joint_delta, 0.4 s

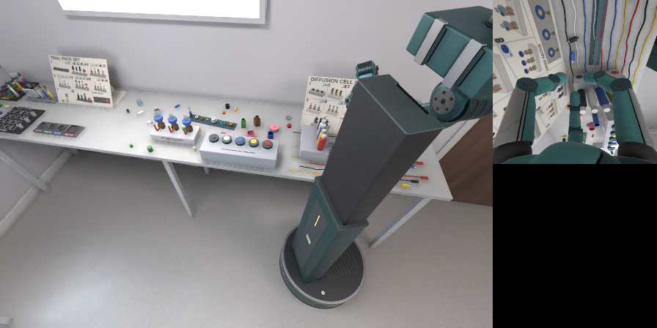R joints -88 25 105 -34 -104 -138, 157 434 227, 0 0 -100, -87 -50 0, 32, tips 0 -24 153, 21 12 153, -21 12 153. Torso joints 835. Base. Camera -531 -372 986, 10 61 -79, 98 -20 -3

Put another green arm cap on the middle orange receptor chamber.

R592473501535548470499t500500500i500500500m500500500 B500500500
